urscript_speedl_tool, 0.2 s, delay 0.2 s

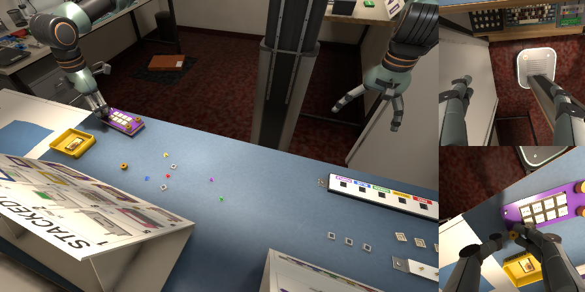R -383 422 532, 0 100 0, 69 0 -73, 6, tips 0 -12 145, 12 10 146, -12 11 146. L 389 409 466, 0 100 1, -87 -1 49, 126, tips 0 75 145, 12 -74 147, -12 -74 147. Base. Camera 471, -2 75 67, 100 3 0

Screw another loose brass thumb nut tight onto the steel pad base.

speedl(in_tool([0.004, 0.001, 0.000, 0.01, 0.01, 2.02]), a=5) # right
rq_move(255) # right
set_thumb([0.000, 0.000, 0.000]) # right
set_index([0.000, 0.000, 0.000]) # right
set_middle([0.000, 0.000, 0.000]) # right
speedl(in_tool([0.000, 0.000, 0.000, 0.00, 0.00, 0.00]), a=5) # left
rq_move(0) # left
set_thumb([0.000, 0.000, 0.000]) # left
set_index([0.000, 0.000, 0.000]) # left
set_middle([0.000, 0.000, 0.000]) # left
set_base([0.000, 0.000, 0.00])
